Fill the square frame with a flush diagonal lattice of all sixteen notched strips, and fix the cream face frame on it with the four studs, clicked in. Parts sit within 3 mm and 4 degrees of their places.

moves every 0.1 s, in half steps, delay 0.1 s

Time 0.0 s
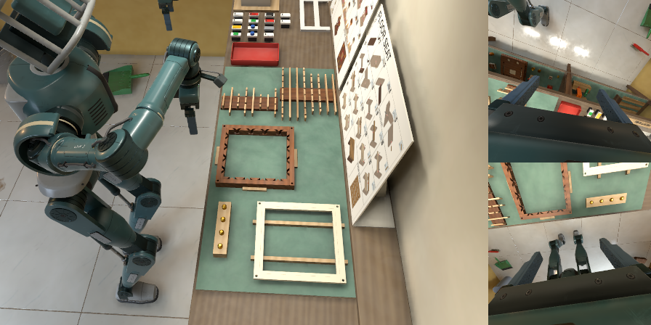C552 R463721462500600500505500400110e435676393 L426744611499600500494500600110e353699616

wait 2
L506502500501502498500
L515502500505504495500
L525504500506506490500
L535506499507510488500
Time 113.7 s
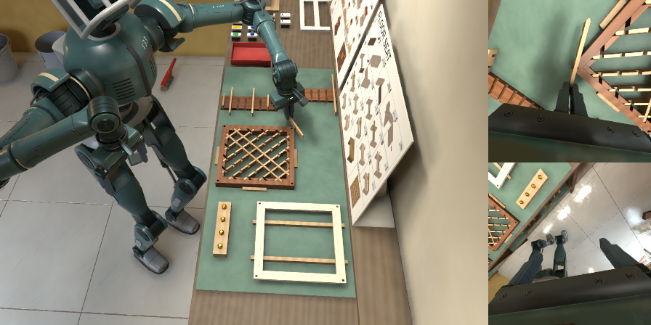C552 R425722412500600500445500417110e356692396 L534787522511599503410511458005e504723592

L440500416494472510500
L442500420496472509500e514506433
L449500428498476509500
L461500444498482507500
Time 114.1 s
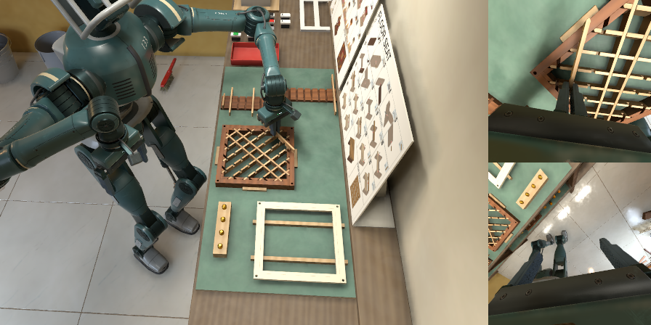C552 R425721412500600500445500417110e356692396 L521787504503600501420503440005e507725579

L472506464497488505500
L484510479499492502500
L494508491
L500506498
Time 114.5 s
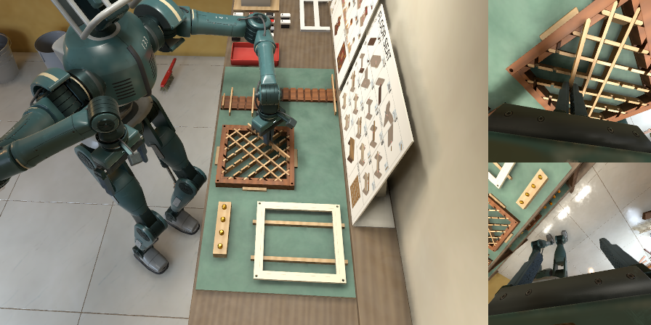C552 R425722412500600500445500417110e356692396 L516788497500600500425500434005e508727571

L500506500
hold
hold
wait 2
L500504500
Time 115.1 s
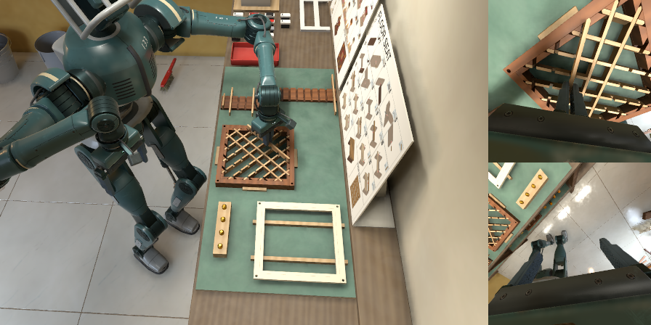C552 R425722412500600500445500417110e356692396 L516789497500600500425500434005e508728571

L500508500
L500510500500500502500
L500506500
L500504502
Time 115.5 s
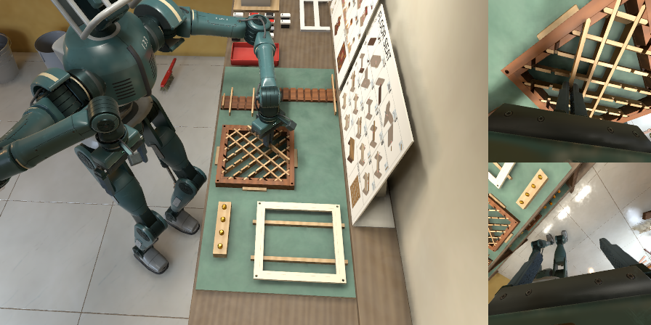C552 R425722412500600500445500417110e356692396 L516791497499600500425500434005e508728571

hold
L503502503
hold
L502502501
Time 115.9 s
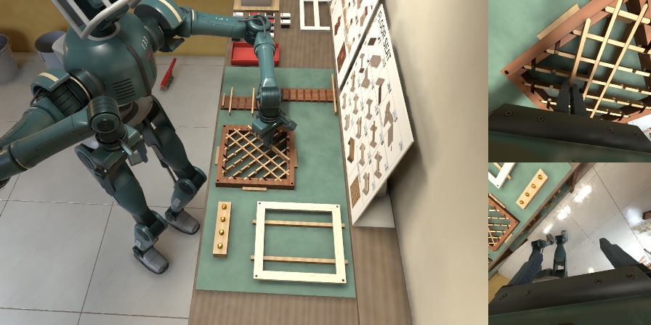C552 R425722412500600500445500417110e356692396 L516791497499600500425499434005e508728571

L500504500
hold
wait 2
L500500500
L500504500
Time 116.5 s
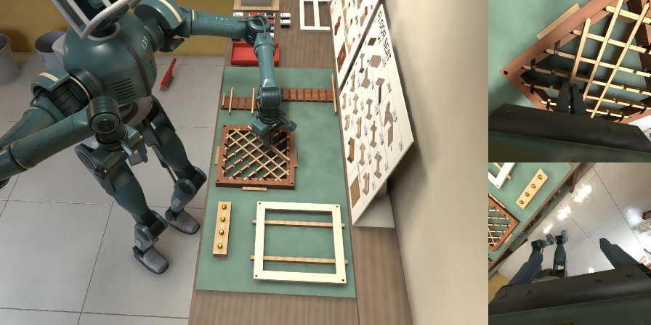C552 R425722412500600500445500417110e356692396 L516792497499600500425500434005e508729571

L500508500
L500512500
L500512500
L500512500
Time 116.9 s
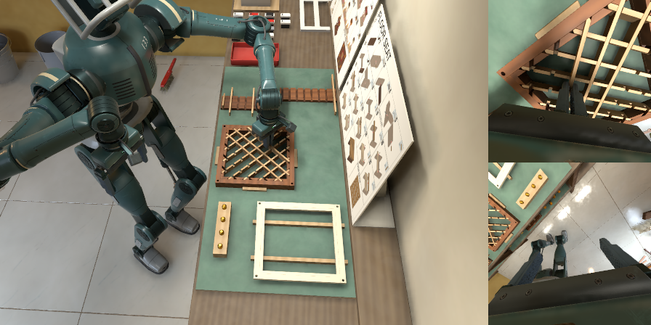C552 R425722412500600500445500417110e356692396 L516794497499600500425500434005e508729571

L500512498
L500508498
hold
hold
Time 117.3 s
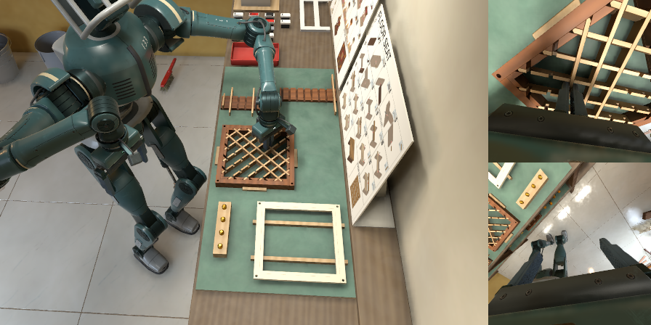C552 R425722412500600500445500417110e356692396 L516795497500600500425500434005e508730570

L500500500500500500513
hold
hold
hold
hold
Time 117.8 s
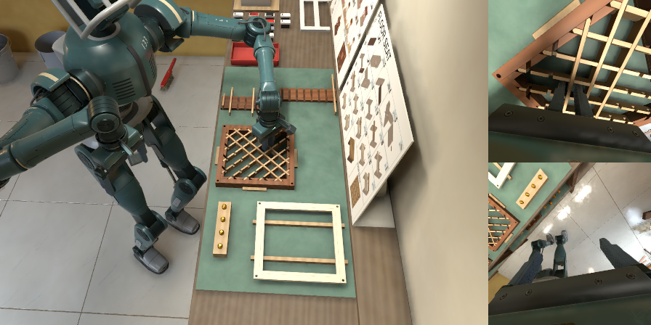C552 R425722412500600500445500417110e356692396 L516796497500600500425500434018e508730570

hold
L500490500
L503480503500502500500
L514468513500504498500
L527464526501508496500
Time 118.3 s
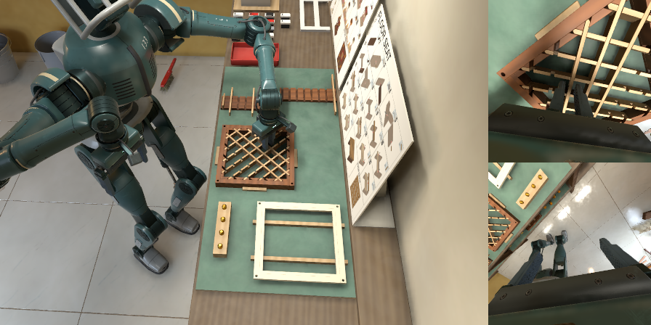C552 R425722412500600500445500417110e356692396 L517793497500600500425500434018e508729571

L547474548503516495500
L564494566502522493500
L575502576502524491500
L575504576504526491500
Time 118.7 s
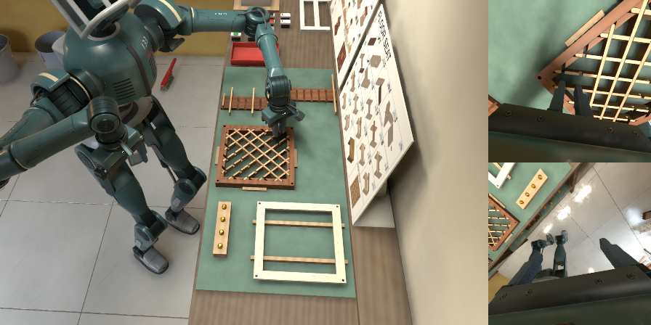C552 R425722412500600500445500417110e356692396 L528789509505600501417504444018e507726579

L575502576504526491500
L575502576504526491500
L575502576504526491500
L574502574504526491500
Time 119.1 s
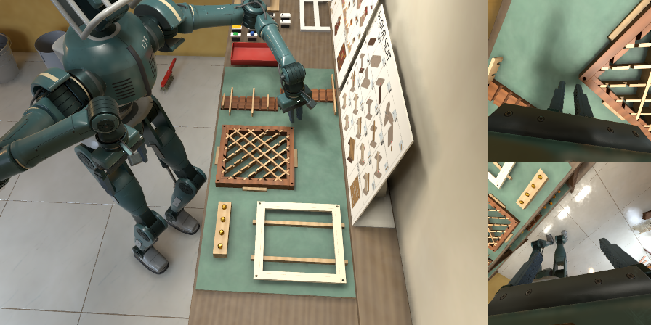C552 R425722412500600500445500417110e356692396 L544789525512599502408512461018e505724589

L575502576502526491500
L574502574502526491500
L574502574503526489500
L574502574503526489500e491490521
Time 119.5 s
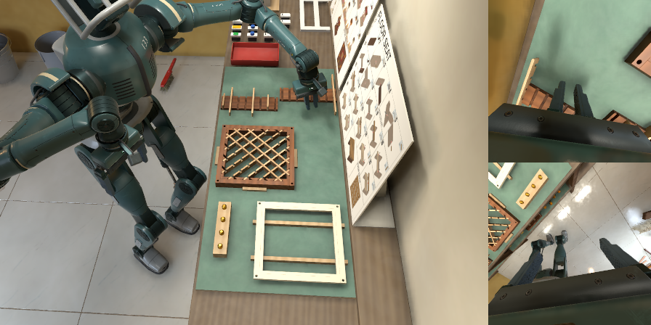C552 R425722412500600500445500417110e356692396 L560789541519598501404519480018e502723596

L572502571502524491500
L569500567502524491500
L558502558502520493500
L547500548502516493500
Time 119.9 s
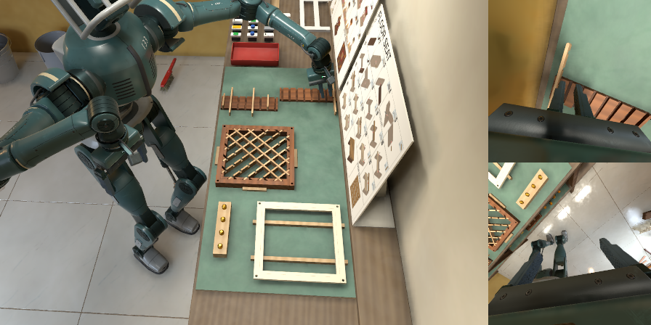C552 R425722412500600500445500417110e356692396 L575790556525597499403525498018e501722599

L533500531501512496500
L522500521501508496500
L511504512
L505506505
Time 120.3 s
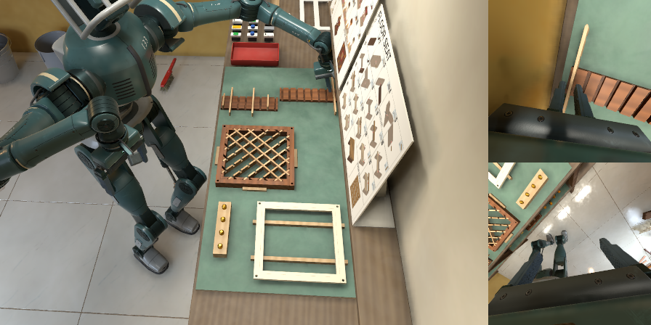C552 R425722412500600500445500417110e356692396 L582790563528596498404528505018e501723599

L500506500
hold
hold
L500500500
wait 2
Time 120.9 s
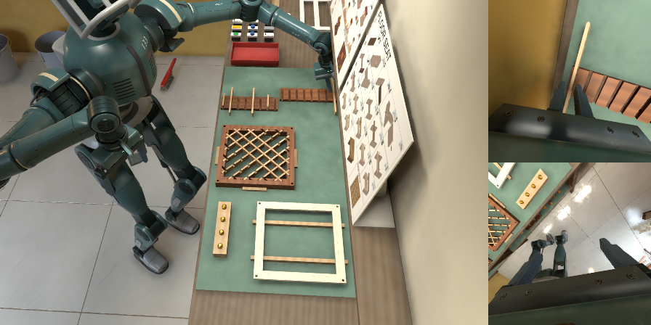C552 R425722412500600500445500417110e356692396 L582791563529596498404529505018e501723599

L500504500501500504500
L500508498500500508500
L500510498501500510500
L498512500501500512500
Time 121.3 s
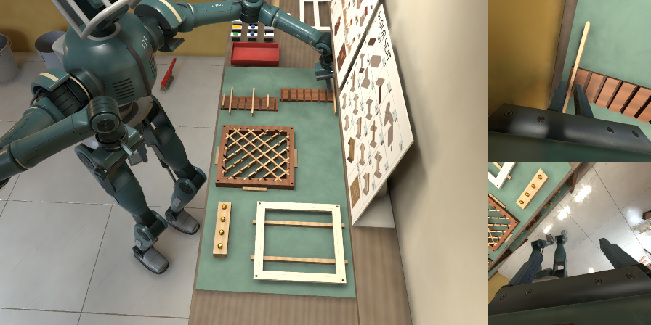C552 R425722412500600500445500417110e356692396 L582792563525597499403525505018e502724597

L498512500502500514500
L500512498501500512500
L500510498501502510500
L498508499500502508500
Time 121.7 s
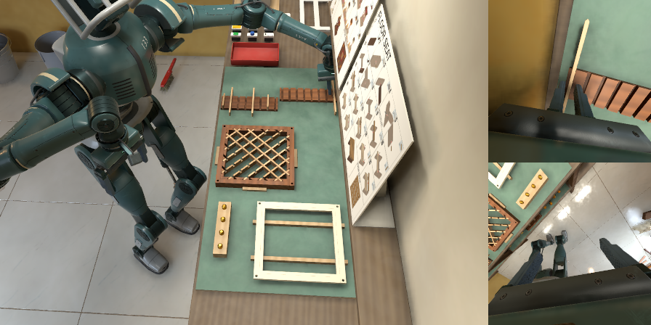C552 R425722412500600500445500417110e356692396 L582794563517599499402517506018e504725591

hold
hold
hold
L500500502500498500482
hold
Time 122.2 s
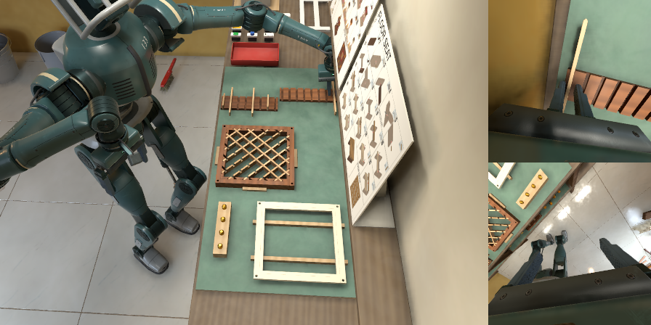C552 R425722412500600500445500417110e356692396 L581795563513599499401513506018e505726588

hold
hold
hold
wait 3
L500494500
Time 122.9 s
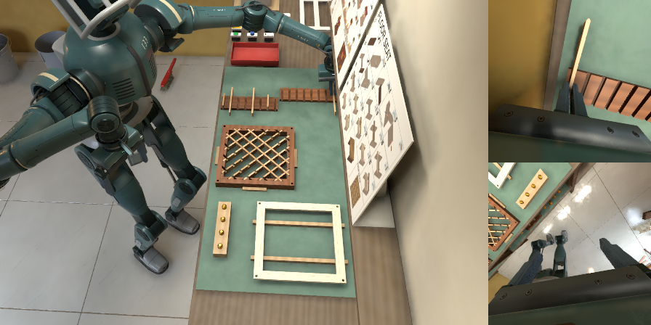C552 R425722412500600500445500417110e356692396 L581795563513599499401513506005e505726588

L500486500
L500480500
L494480501500500498500
L476480502500500492500
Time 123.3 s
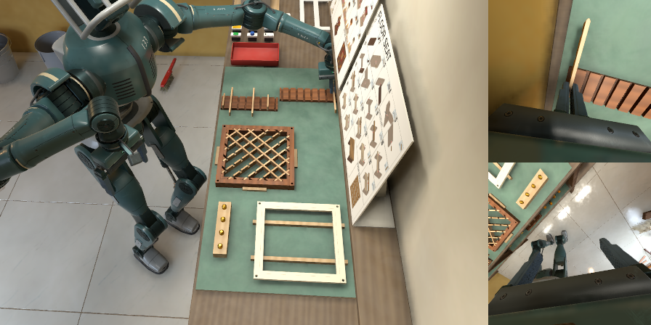C552 R425722412500600500445500417110e356692396 L581792563513599499401513505005e505725589

L453478504500500485500
L432478492498498484500
L418478479498494484500
L416486453499488494500
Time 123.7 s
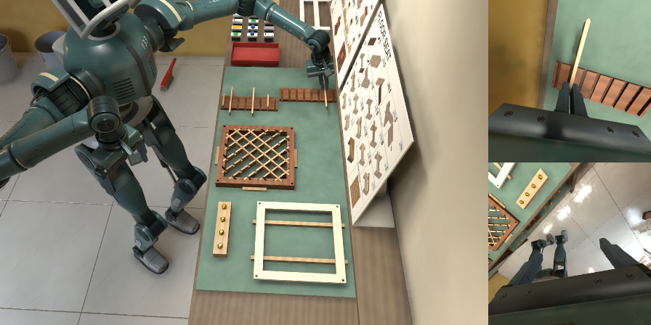C552 R425721412500600500445500417110e356692396 L570788562524597499403524504005e499721604

L420496428497482503500
L426502411498478509500
L428502411498476509500
L426500413498478509500e522500464
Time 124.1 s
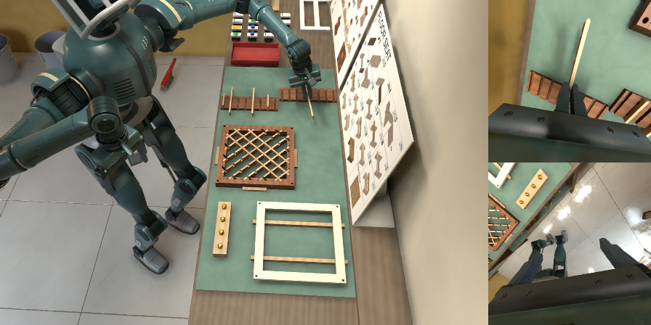C552 R425722412500600500445500417110e356692396 L555787549523597500403523492005e497721607

L427500417496478509500
L428498413496476509500
L428500413498476509500
L426502413498478507500
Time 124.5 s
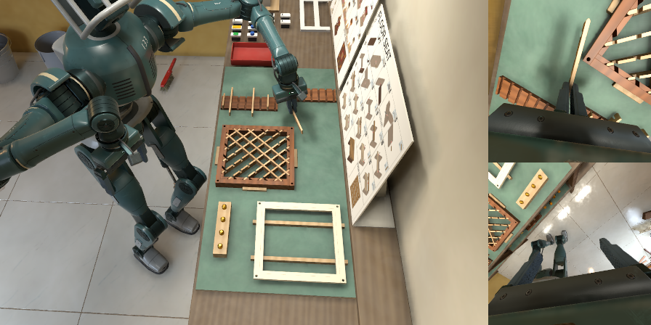C552 R425722412500600500445500417110e356691396 L540786531517599501405517475005e502722598

L426502413496478507500
L427500415496476509500
L426498413498476509500e518508423
L428500413498478507500e514508424
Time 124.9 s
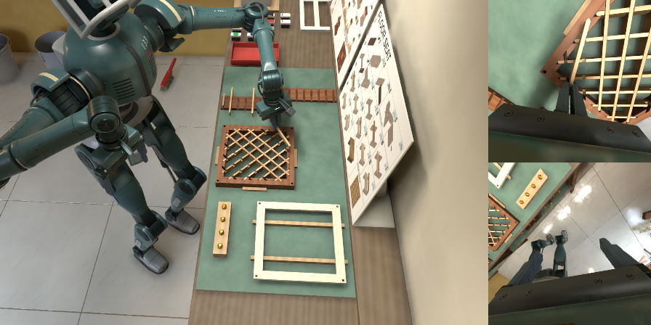C552 R425721412500600500445500417110e356691396 L522787510509600502410509457005e506725585

L429500415496478507500e509510421
L429500415496478509500
L431498416496478509500
L438500427498480507500
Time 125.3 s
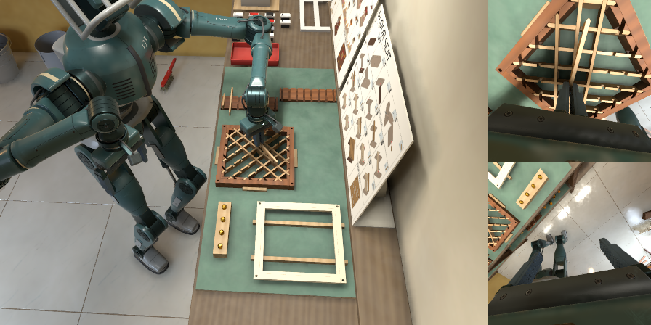C552 R425722412500600500445500417110e356692396 L507787491503600501418503443005e508727568

L450502442497484505500
L467504459499490502500
L480508476499494502500
L491510490
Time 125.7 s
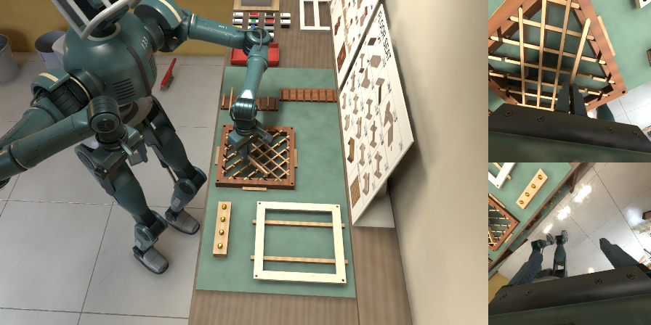C552 R425722412500600500445500417110e356692396 L497787480500600500424500435005e507730555

L497508497
L500506500
L500504500
hold
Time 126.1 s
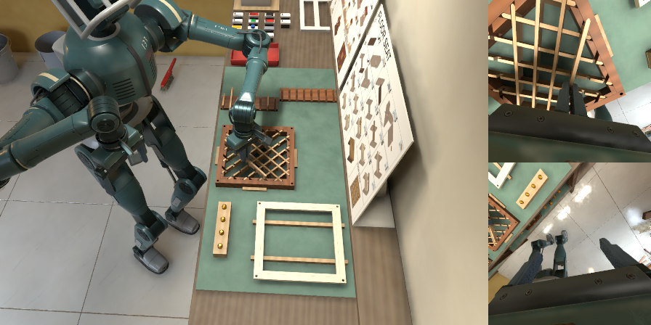C552 R425722412500600500445500417110e356692396 L497789479500600499425499434005e507731553

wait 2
L500504502
L501510504502498500500
L501510504
L500506500
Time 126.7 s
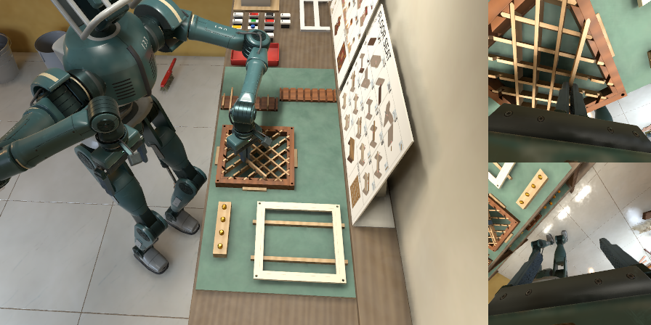C552 R425722412500600500445500417110e356692396 L497789479500600500425499434005e507731554

L500504498
L498504499
L498502499
L498500499
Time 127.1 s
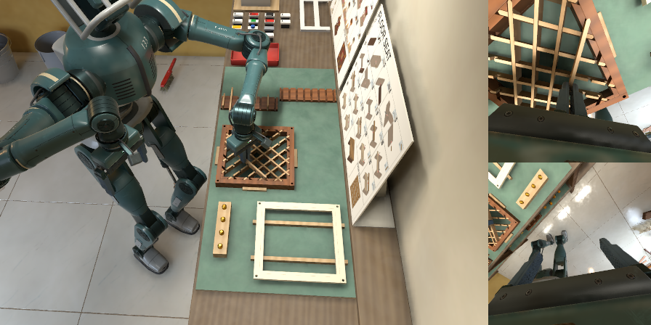C552 R425722412500600500445500417110e356692396 L497791479500600500425500434005e507732553

L500500498
L502502500
hold
hold
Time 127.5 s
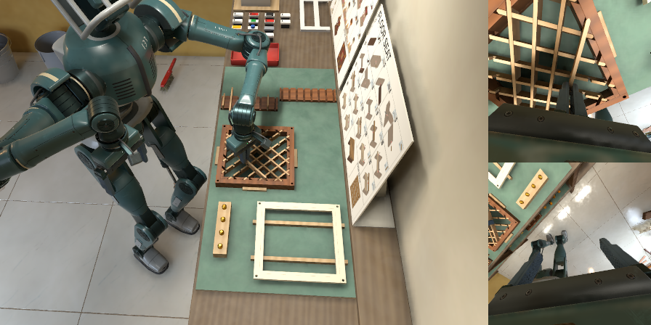C552 R425721412500600500445500417110e356692396 L496791479500600500425500434005e506732553

hold
L500502500
L500506500
L500510500
L500510500
L500510500
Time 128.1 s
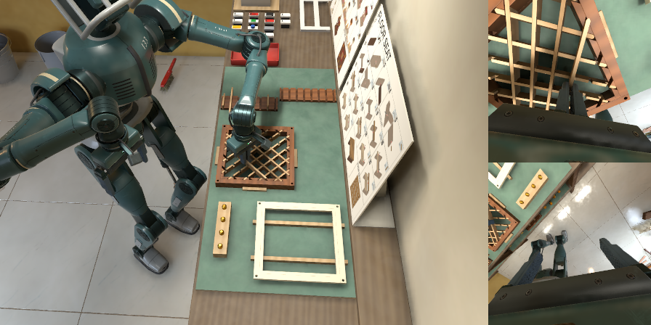C552 R425722412500600500445500417110e356692396 L497792479500600500425500433005e506732553

L500512500
L500516500
L500510500
hold
